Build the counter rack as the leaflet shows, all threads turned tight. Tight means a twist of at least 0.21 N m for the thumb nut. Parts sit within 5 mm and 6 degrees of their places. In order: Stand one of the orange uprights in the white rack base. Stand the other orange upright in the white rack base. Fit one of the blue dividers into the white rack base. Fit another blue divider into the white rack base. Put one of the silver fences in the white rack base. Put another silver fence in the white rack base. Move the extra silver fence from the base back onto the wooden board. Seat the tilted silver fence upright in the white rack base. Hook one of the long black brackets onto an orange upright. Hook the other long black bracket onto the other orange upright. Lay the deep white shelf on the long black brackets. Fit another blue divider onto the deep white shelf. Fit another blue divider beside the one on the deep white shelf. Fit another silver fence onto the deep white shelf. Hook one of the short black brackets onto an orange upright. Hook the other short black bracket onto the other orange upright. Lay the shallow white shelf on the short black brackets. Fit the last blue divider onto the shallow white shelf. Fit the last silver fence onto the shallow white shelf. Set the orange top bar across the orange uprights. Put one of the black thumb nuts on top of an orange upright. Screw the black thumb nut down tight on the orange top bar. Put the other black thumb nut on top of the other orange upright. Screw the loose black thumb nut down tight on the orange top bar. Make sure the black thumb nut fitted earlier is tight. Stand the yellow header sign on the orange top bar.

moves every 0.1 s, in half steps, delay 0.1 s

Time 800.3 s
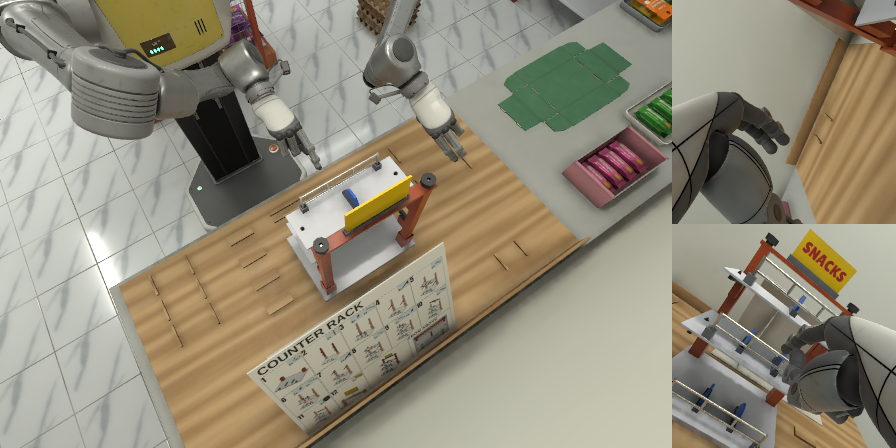C569 R474680360523590462548455424000t527586601i531618631m505543570r490540564e419597334 L561682371558581498470524593081t511498634i526401635m507401636r490457571e539639483

R516524482
R512514485
R509504489
R505500491
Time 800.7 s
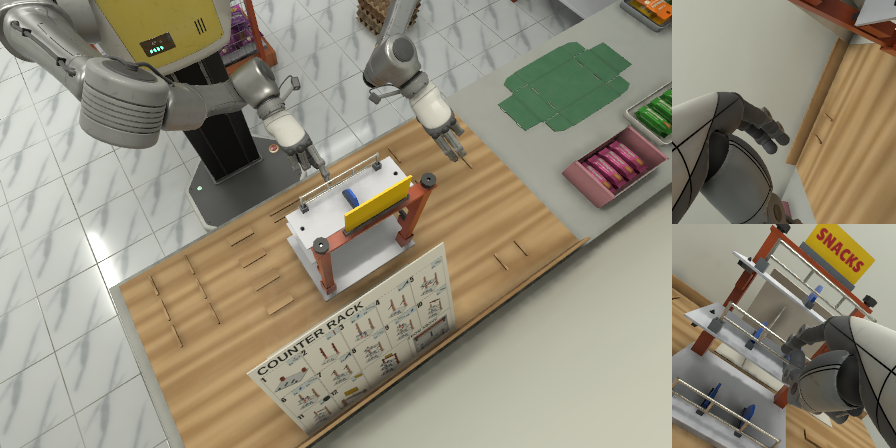C569 R478686356523590462548455424000t527586601i531618631m505543570r490540564e419600333 L561682371558581498470524593081t511498634i526401635m507401636r490457571e539639483

R501498492
R501498494
hold
R500498498
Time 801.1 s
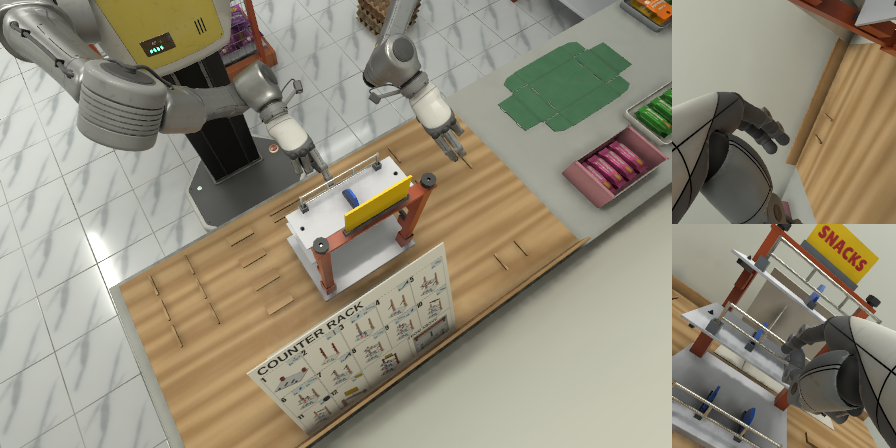C569 R480687354523590462548455424000t527586601i531618631m505543570r490540564e418600332 L561682371558581498470524593081t511498634i526401635m507401636r490457571e539639483

R500498496
hold
R498498496
R498498496
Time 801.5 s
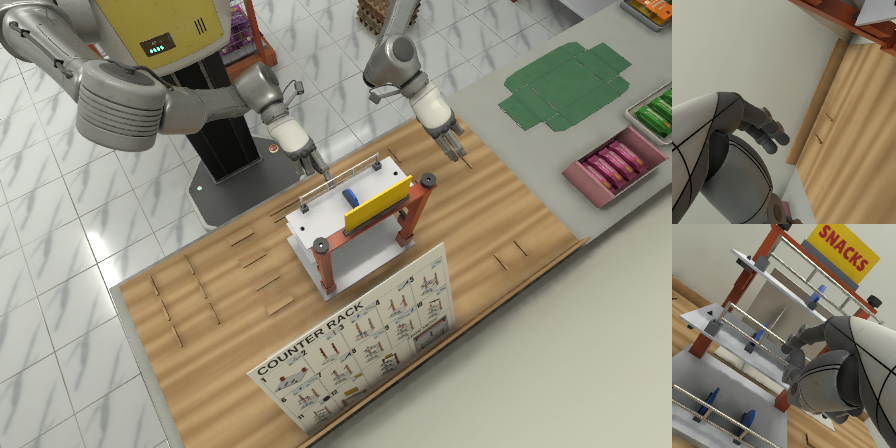C569 R480687353523590462548455424000t527586601i531618631m505543570r490540564e418600332 L561682371558581498470524593081t511498634i526401635m507401636r490457571e539639483

R500498496
R500498498
R498498498
hold
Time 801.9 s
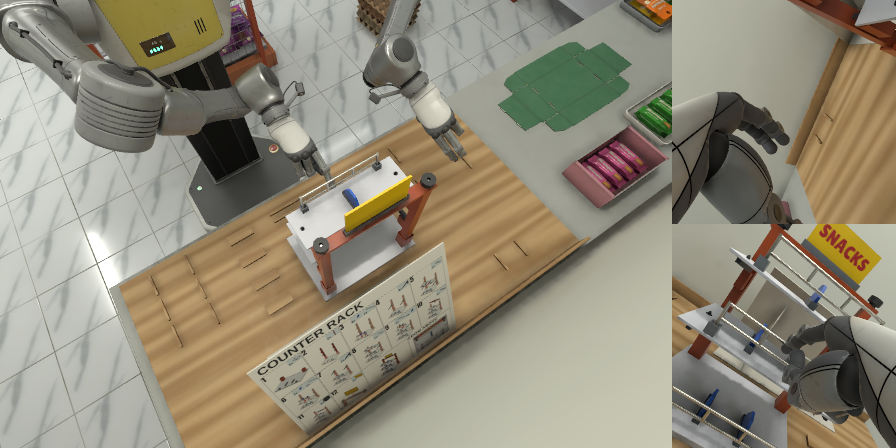C569 R481687352523590462548456424000t527586601i531618631m505543570r490540564e418600332 L561682371558581498470524593081t511498634i526401635m507401636r490457571e539639483

R496496504
R493494505
R493484505e501486506
R496476504
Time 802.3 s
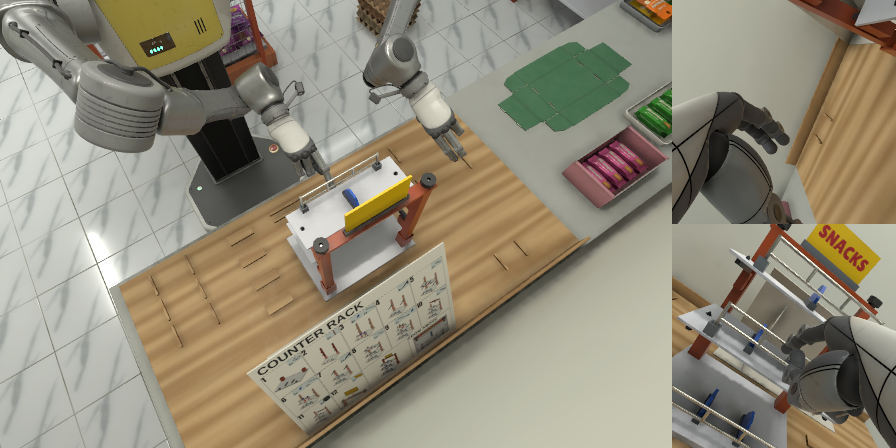C569 R481687352523590462548456424000t527586601i531618631m505543570r490540564e418600332 L561682371558581498470524593081t511498634i526401635m507401636r490457571e539639483

R505472491
R513476477
R516492470
R515506472
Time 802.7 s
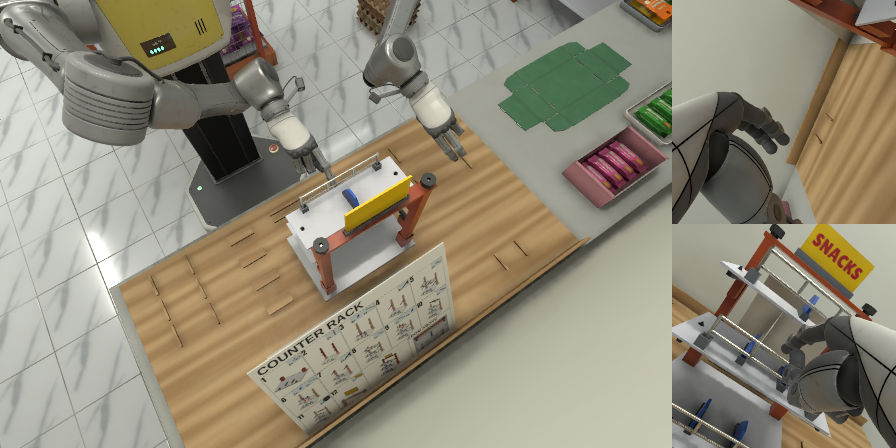C569 R481682351523589462548455424000t527586601i531618631m505543570r490540564e416596331 L561682371558581498470524593081t511498634i526401635m507401636r490457571e539639483

R508516483e500512496
R503516494e506512503
R498512504
R493506505
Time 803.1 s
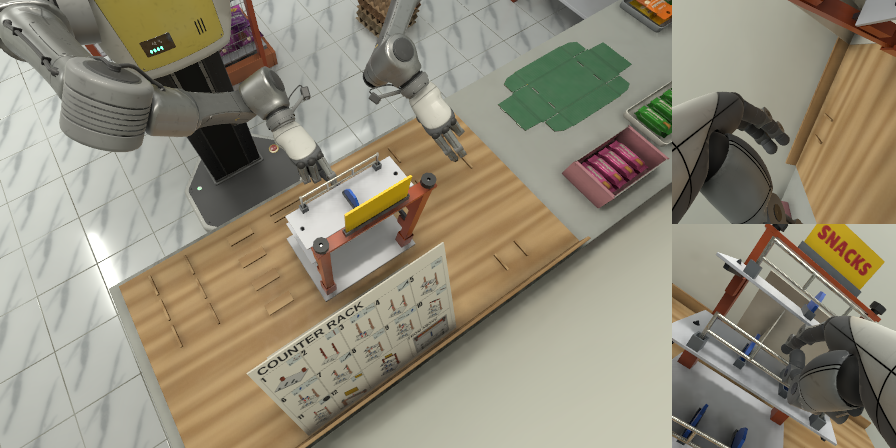C569 R484684346523590462548456424000t527586601i531618631m505543570r490540564e416597330 L561682371558581498470524593081t511498634i526401635m507401636r490457571e539639483

R493500505
R494498503
R494498503
R495498506
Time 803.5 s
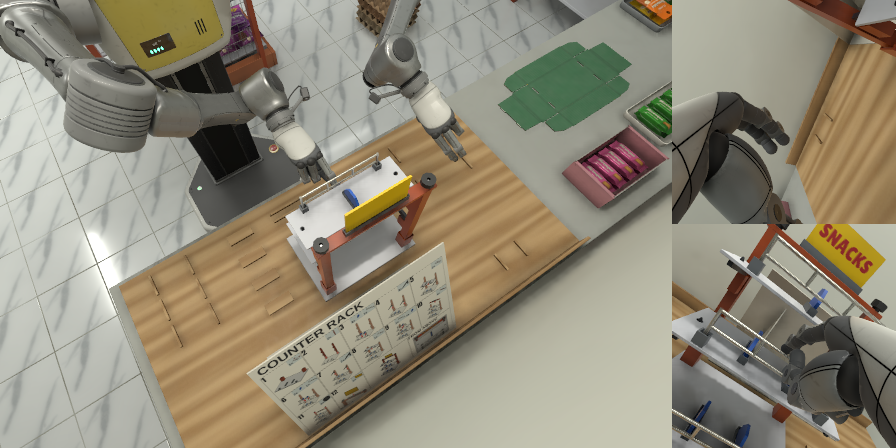C569 R484685347523590462548455424000t527586601i531618631m505543570r490540564e416598330 L561682371558581498470524593081t511498634i526401635m507401636r490457571e539639483

R495498506
R495498506
R494498503
R494500503
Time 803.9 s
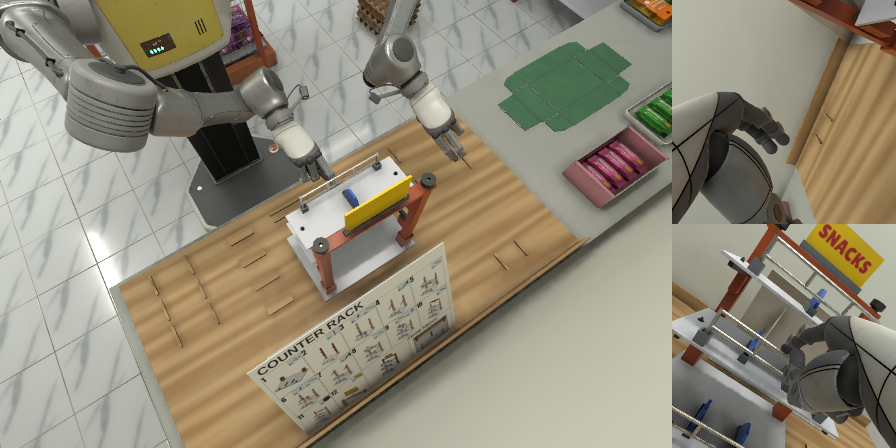C569 R484685348523589462548455424000t527586601i531618631m505543570r490540564e416598331 L561682371558581498470524593081t511498634i526401635m507401636r490457571e539639483

R494500503
R495498506
hold
hold
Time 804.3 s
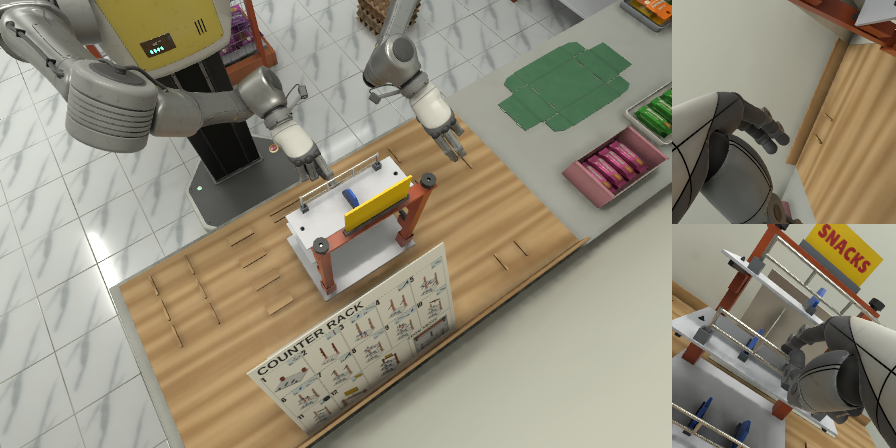C569 R483685349523590462548455424000t527586601i531618631m505543570r490540564e416599331 L561682371558581498470524593081t511498634i526401635m507401636r490457571e539639483

hold
R498498500
R498498498
R498496498
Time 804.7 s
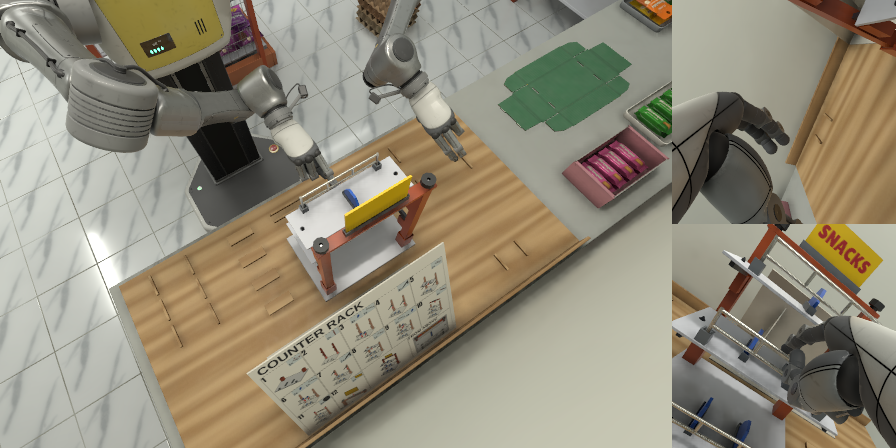C569 R483685349523590462548455424000t527586601i531618631m505543570r490540564e416599331 L561682371558581498470524593081t511498634i526401635m507401636r490457571e539639483

R498496498
R500496498
R500496496
R498482498
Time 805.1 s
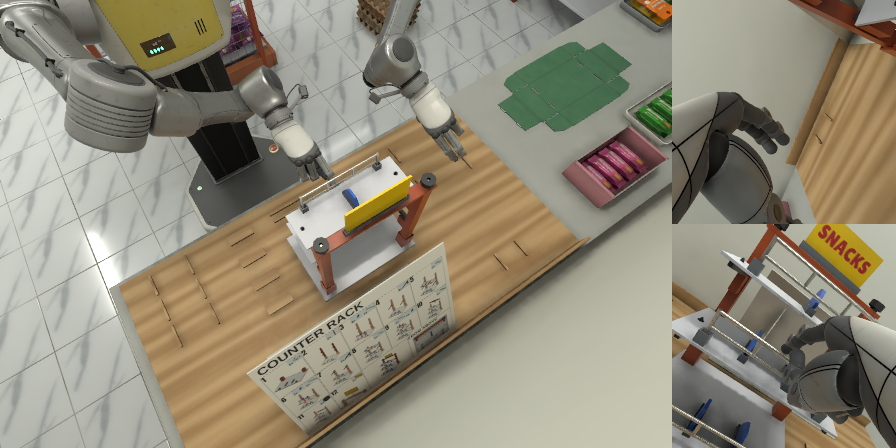C569 R483685348523590462548455424000t527586601i531618631m505543570r490540564e416598330 L561682371558581498470524593081t511498634i526401635m507401636r490457571e539639483

R496470504e496476502
R483470522e501478506
R469474541e507486511
R458476550e507490509
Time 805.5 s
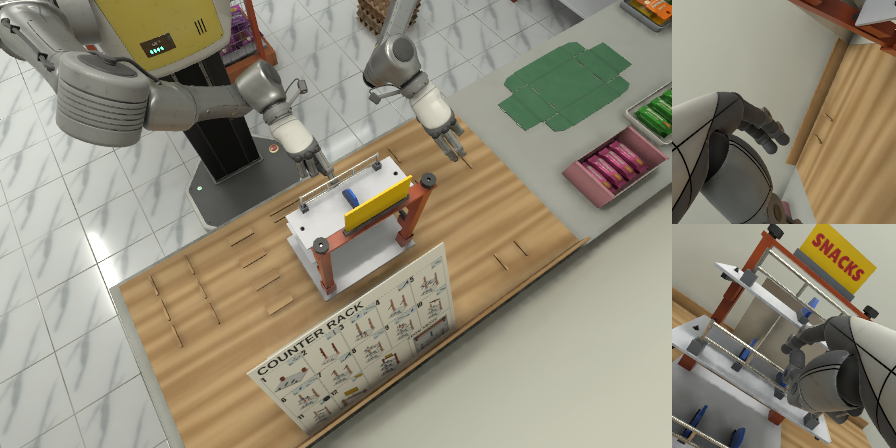C569 R483680349523590462548455424000t527586601i531618631m505543570r490540564e415595331 L561682371558581498470524593081t511498634i526401635m507401636r490457571e539639483

R456472547e507486511
R455466543e505482511
R455464539e501482506
R458464535e501482508
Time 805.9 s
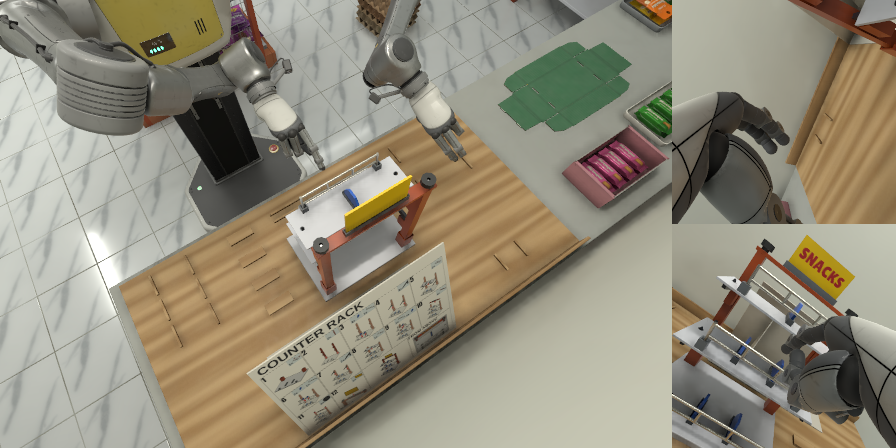C569 R474675359524589462548455424000t527586601i531618631m505543570r490540564e417592333 L561682371558581498470524593081t511498634i526401635m507401636r490457571e539639483

R462468530e501484508
R471474523
R480482518
R487490509
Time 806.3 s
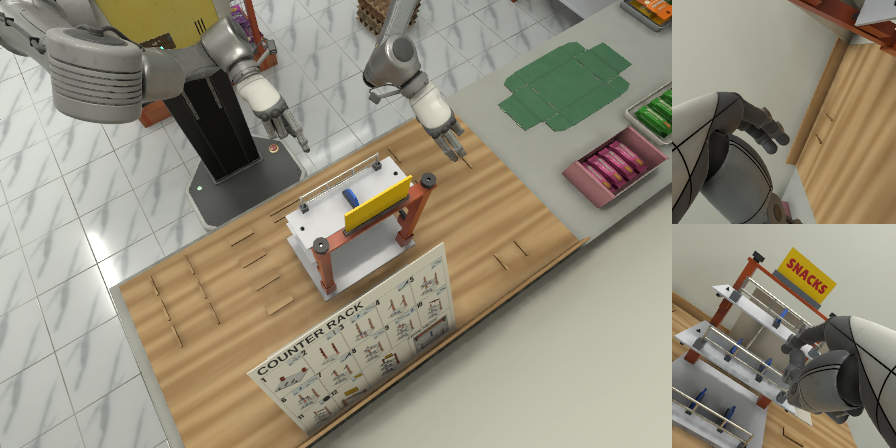C569 R467668366524589462548455424000t527586601i531618631m505543570r490540564e417588334 L561682371558581498470524593081t511498634i526401635m507401636r490457571e539639483

hold
hold
hold
R504510496
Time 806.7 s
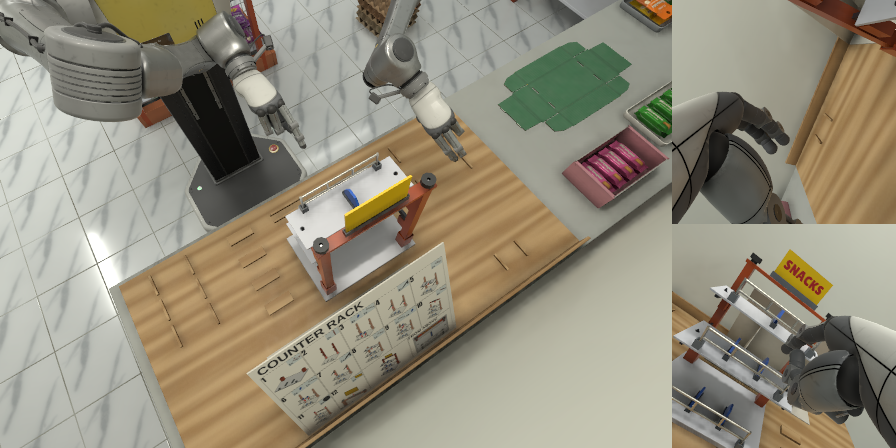C569 R465667367523590462548455424000t527586601i531618631m505543570r490540564e417588335 L561682371558581498470524593081t511498634i526401635m507401636r490457571e539639483

R513522489
R520536482
R527546477e506528497
R531552473e508530499
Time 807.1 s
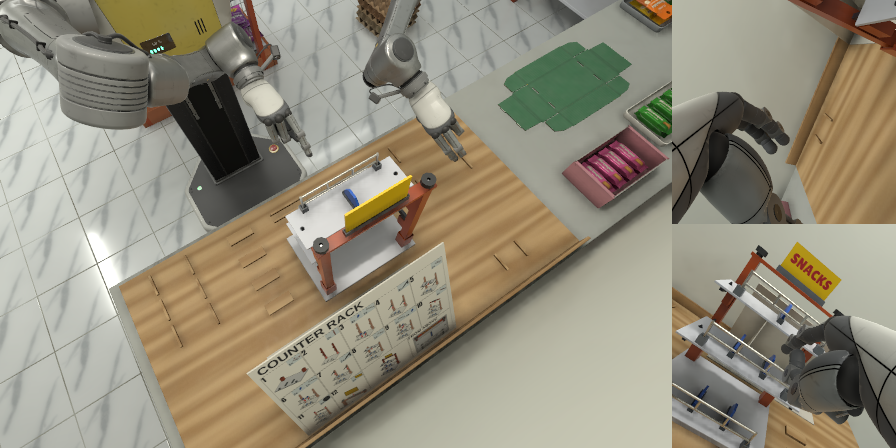C569 R468672364523590462548456424000t527586601i531618631m505543570r490540564e418591334 L561682371558581498470524593081t511498634i526401635m507401636r490457571e539639483

R531552471e506532497
R527544473e504530496
R523536476e502524496
R518524482
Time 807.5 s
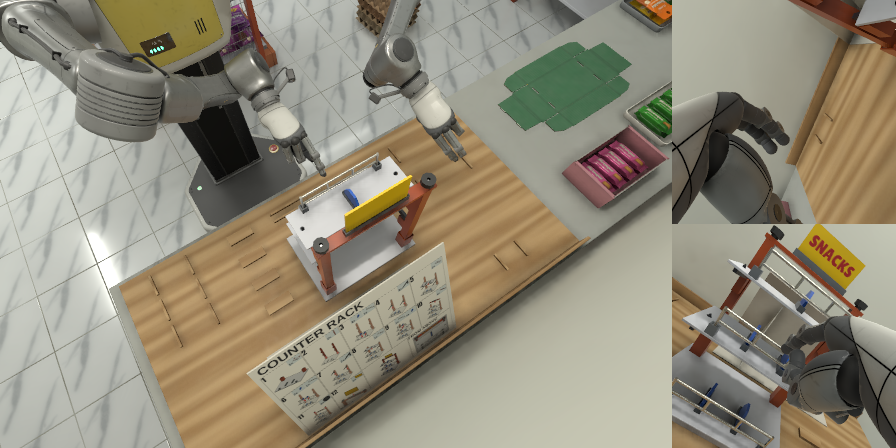C569 R476684358523590462548455424000t527586601i531618631m505543570r490540564e419597334 L561682371558581498470524593081t511498634i526401635m507401636r490457571e539639483

R512514485
R507504491
R503500494
R498498496
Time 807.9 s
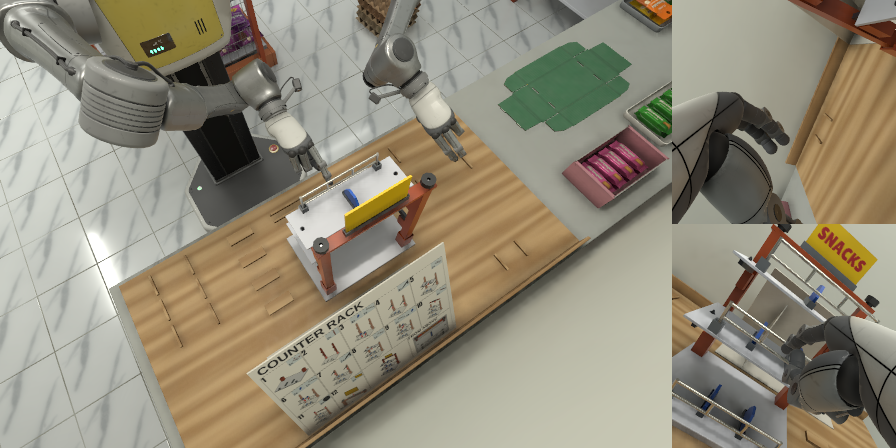C569 R479687355523590462548455424000t527586601i531618631m505543570r490540564e419600333 L561682371558581498470524593081t511498634i526401635m507401636r490457571e539639483

R498498496
R500498496
R500498496
hold
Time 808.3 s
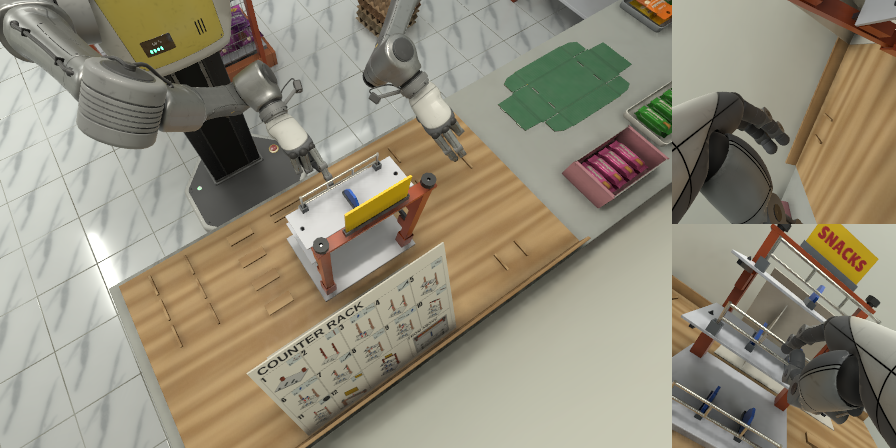C569 R480687354523590462548455424000t527586601i531618631m505543570r490540564e419600333 L561682371558581498470524593081t511498634i526401635m507401636r490457571e539639483

R498498498
R498498498
R500498498
R500498498
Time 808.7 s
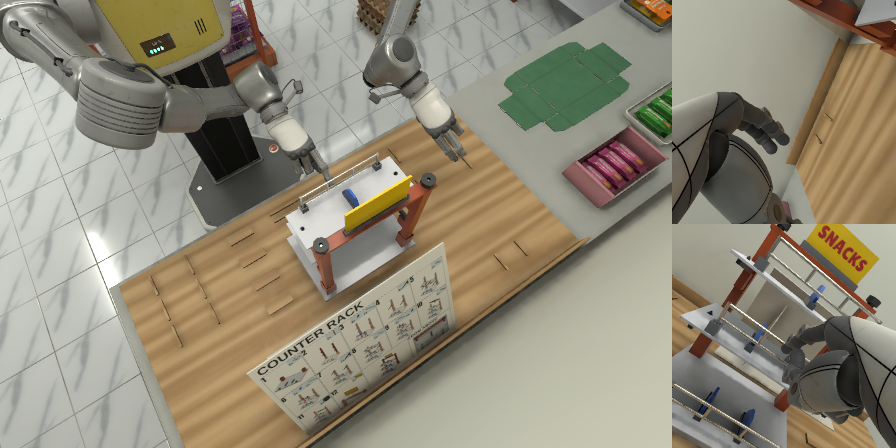C569 R480687353523590462548455424000t527586601i531618631m505543570r490540564e418600332 L561682371558581498470524593081t511498634i526401635m507401636r490457571e539639483

R498498498
R498498498
R498498498
R498498498
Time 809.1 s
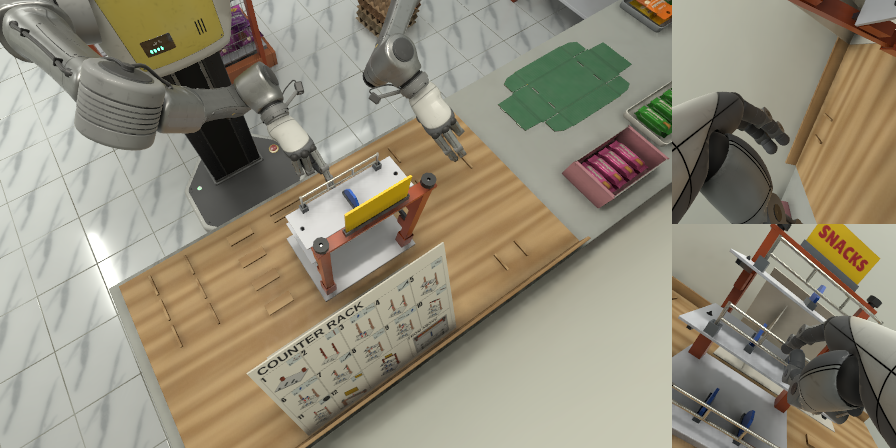C569 R480687353523590462548455424000t527586601i531618631m505543570r490540564e418600332 L561682371558581498470524593081t511498634i526401635m507401636r490457571e539639483

hold
R498498502
R496498504
hold
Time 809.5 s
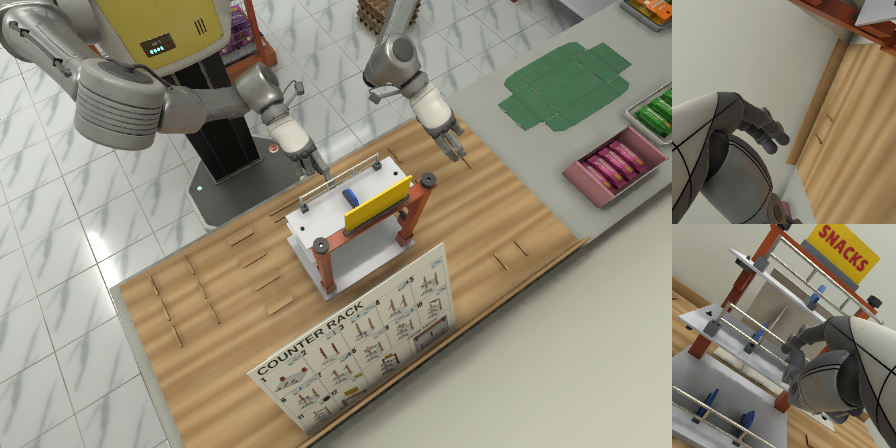C569 R481687352523590462548455424000t527586601i531618631m505543570r490540564e418600332 L561682371558581498470524593081t511498634i526401635m507401636r490457571e539639483

R496498504
R496498504
R496498504
R496498504
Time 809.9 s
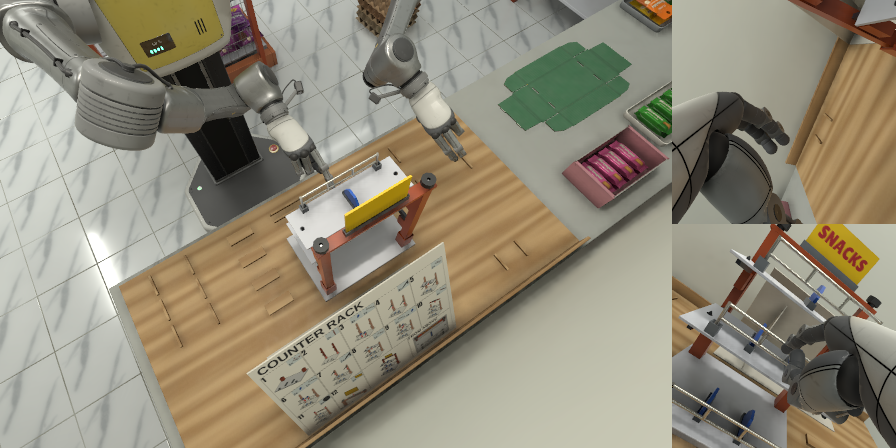C569 R480686353523590462548455424000t527586601i531618631m505543570r490540564e418600332 L561682371558581498470524593081t511498634i526401635m507401636r490457571e539639483

R496498504
R496500504
R496500504
hold
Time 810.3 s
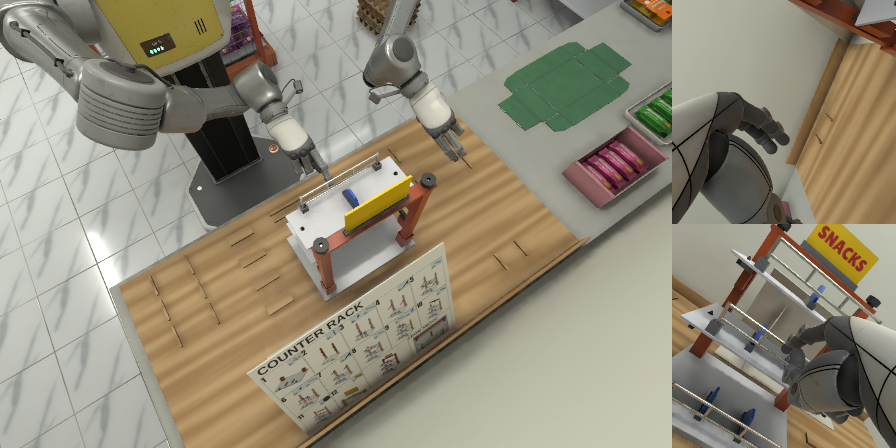C569 R480687354523590462548455424000t527586601i531618631m505543570r490540564e418600332 L561682371558581498470524593081t511498634i526401635m507401636r490457571e539639483

hold
hold
R498498500e502494502
R498498498
R498498498
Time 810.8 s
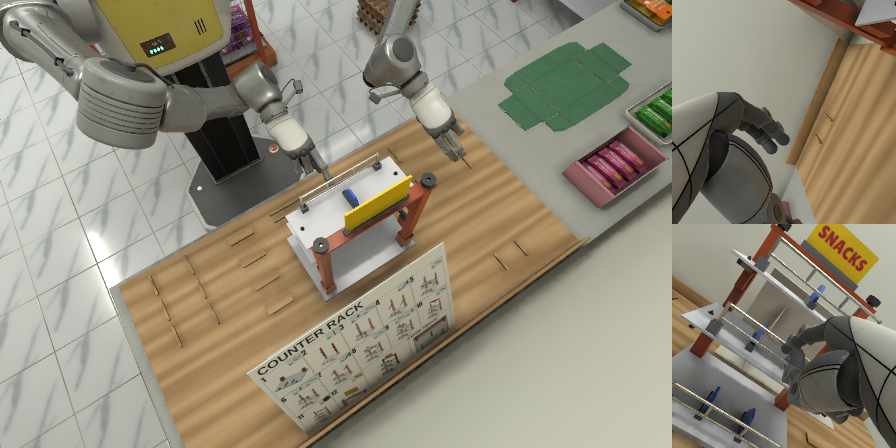C569 R480687354523590462548455424000t527586601i531618631m505543570r490540564e419600333 L561682371558581498470524593081t511498634i526401635m507401636r490457571e539639483

R498498496
R500498496
hold
R498498500
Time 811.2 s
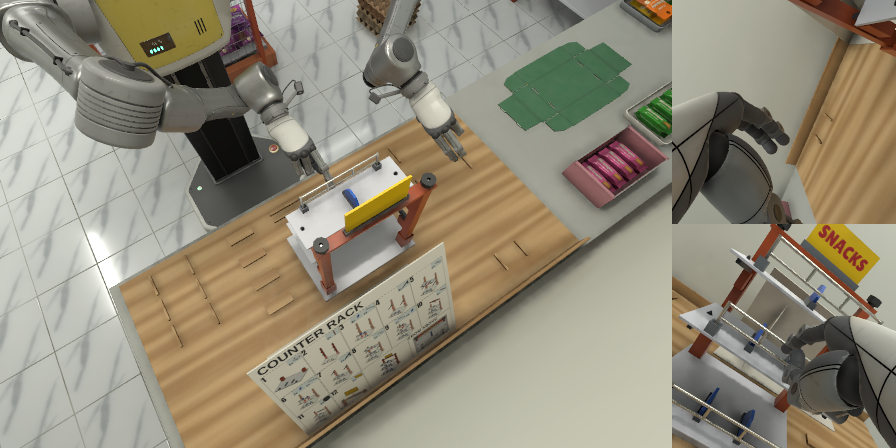C569 R480687353523590462548455424000t527586601i531618631m505543570r490540564e418599333 L561682371558581498470524593081t511498634i526401635m507401636r490457571e539639483

R498498498
hold
R498498498
hold
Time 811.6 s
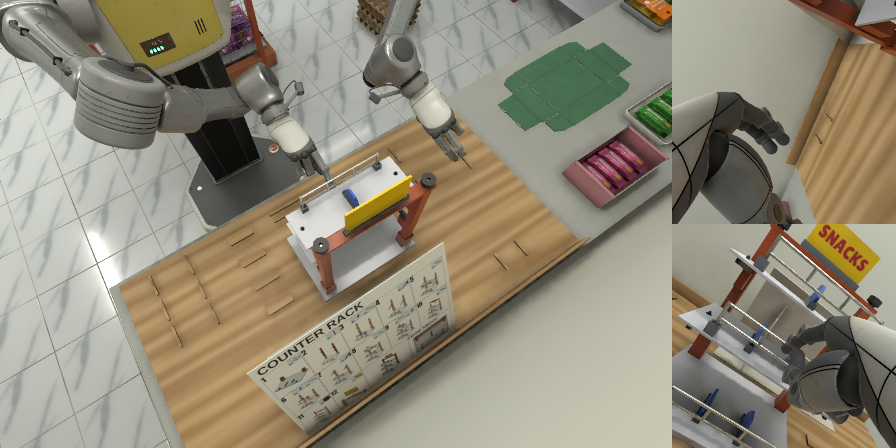C569 R481687352523590462548455424000t527586601i531618631m505543570r490540564e418599332 L561682371558581498470524593081t511498634i526401635m507401636r490457571e539639483

hold
hold
R496498504
hold
R496498504
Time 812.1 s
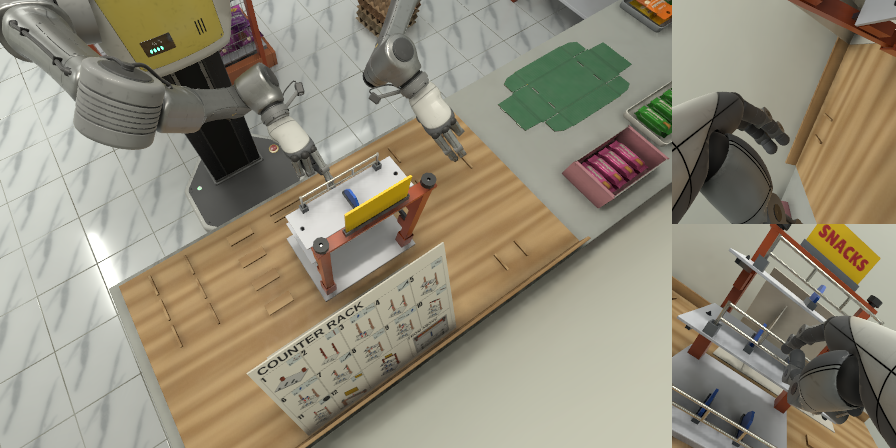C569 R481687352523590462548455424000t527586601i531618631m505543570r490540564e418599332 L561682371558581498470524593081t511498634i526401635m507401636r490457571e539639483

R496498504
R496498504
hold
hold
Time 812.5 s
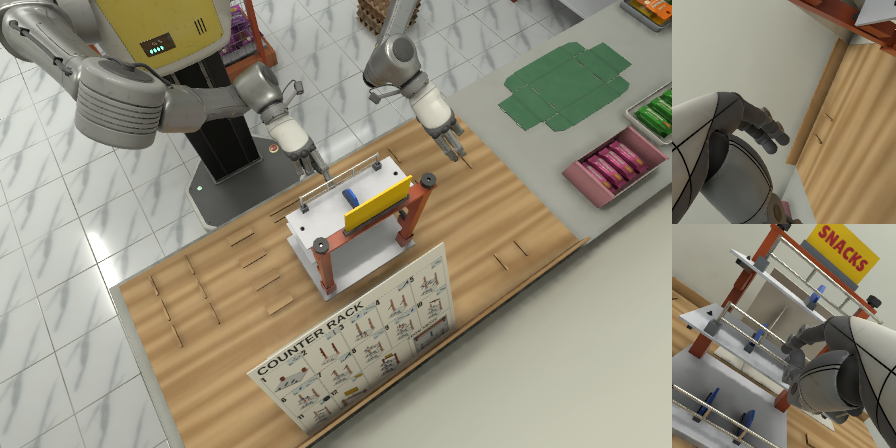C569 R480687353523590462548455424000t527586601i531618631m505543570r490540564e418600332 L561682371558581498470524593081t511498634i526401635m507401636r490457571e539639483

R496498502
R496498504
R495498506
R495498506
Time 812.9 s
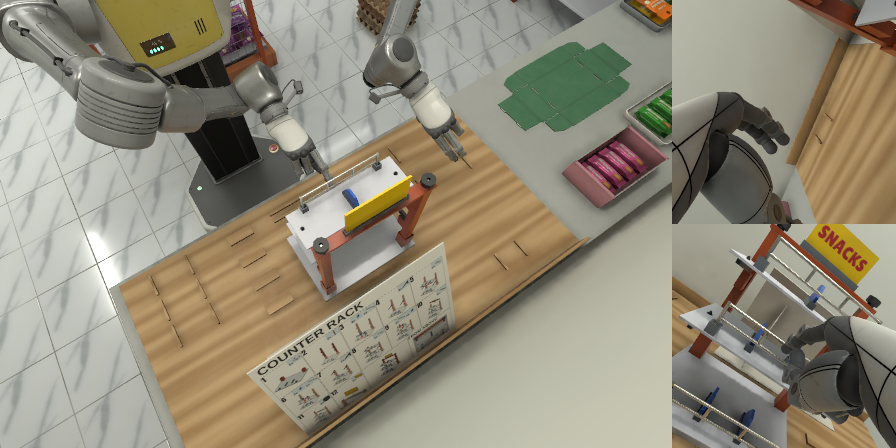C569 R480687353523590462548455424000t527586601i531618631m505543570r490540564e418600333 L561682371558581498470524593081t511498634i526401635m507401636r490457571e539639483

hold
R496498504
hold
hold
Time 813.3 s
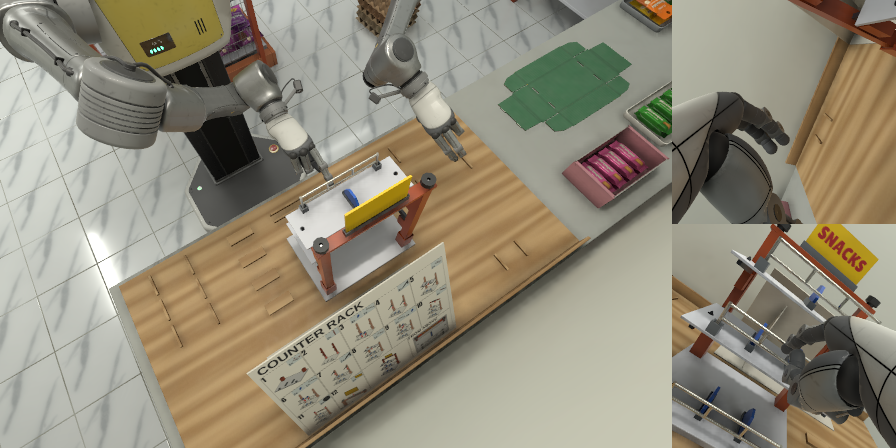C569 R480686354523590462548455424000t527586601i531618631m505543570r490540564e419600333 L561682371558581498470524593081t511498634i526401635m507401636r490457571e539639483

hold
R488494513
R479486526e505492507
R470470533e503482506
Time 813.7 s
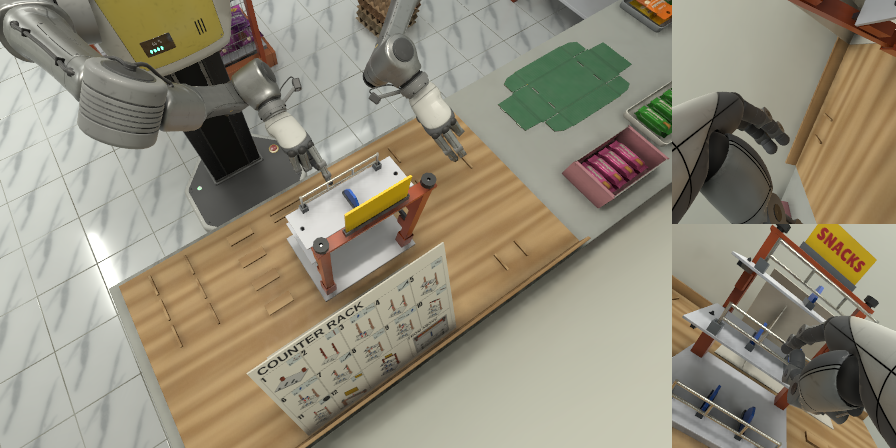C569 R478686356523590462548456424000t527586601i531618631m505543570r490540564e419600333 L561682371558581498470524593081t511498634i526401635m507401636r490457571e539639483

R464456532e499474506
R462448530e496468504
R463446528e494468503
R465448524e492470501
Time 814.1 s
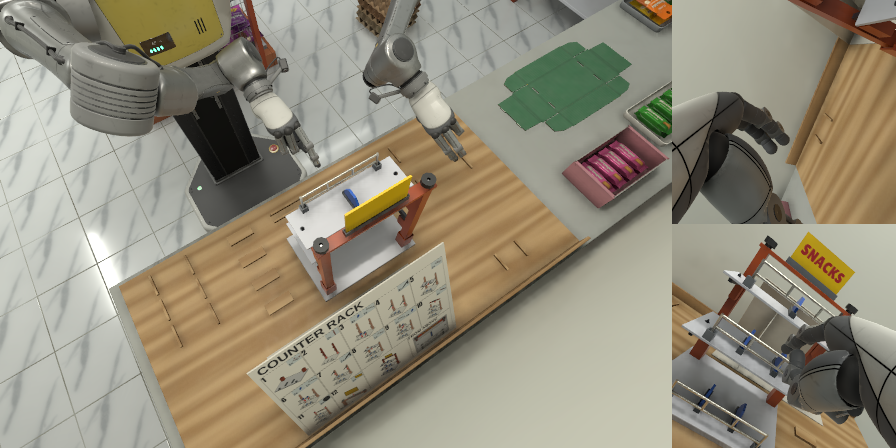C569 R471677362524590462548455424000t527586601i531618631m505543570r490540564e419595334 L561682371558581498470524593081t511498634i526401635m507401636r490457571e539639483

R469452521e492472501
R476464515e494478501
R483474512
R489486507
